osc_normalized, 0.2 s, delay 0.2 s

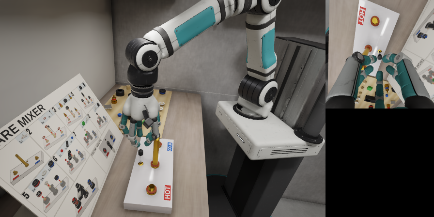R 546 188 138, 1 0 -100, 66 -75 0, 34, tips 0 -25 146, 23 -8 146, 14 20 146, -15 20 147, -24 -8 147. Base. Camera 577 654 501, -17 -86 -48, -99 15 7

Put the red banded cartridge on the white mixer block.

[0.056, -0.191, 0.006, 0.001, -0.003, 0.201, 0.57, 0.000, 0.000, 0.000, 0.000, 0.000, 0.000, 0.000, 0.000, 0.000, 0.000, 0.000, 0.000, 0.000, 0.000, 0.000, 0.000, 0.000, 0.000]
